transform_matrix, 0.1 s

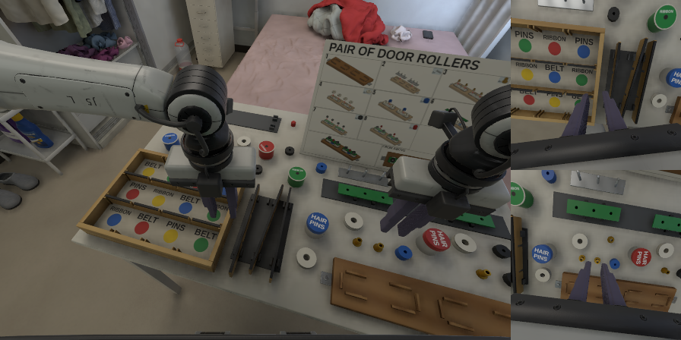R 329 -269 94, 0 -1 -100, -26 -97 1, 21. L 363 66 94, 0 1 -100, -2 -100 -1, 28. Base. Head 0 52. Camera 145 0 506, 62 0 -79, 0 -100 0
right matrix: 0.966 -0.259 0.001 0.329 -0.259 -0.966 -0.007 -0.269 0.003 0.006 -1.000 0.094; gripper: 0.021
left matrix: 1.000 -0.023 -0.001 0.363 -0.023 -1.000 0.005 0.066 -0.001 -0.005 -1.000 0.094; gripper: 0.028
base: 0.000 0.000 0.000
head: 0.001 0.907

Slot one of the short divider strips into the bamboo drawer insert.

right matrix: 0.966 -0.259 0.001 0.329 -0.259 -0.966 -0.006 -0.269 0.002 0.006 -1.000 0.094
left matrix: 0.985 -0.173 -0.001 0.360 -0.173 -0.985 0.001 0.048 -0.001 -0.001 -1.000 0.093
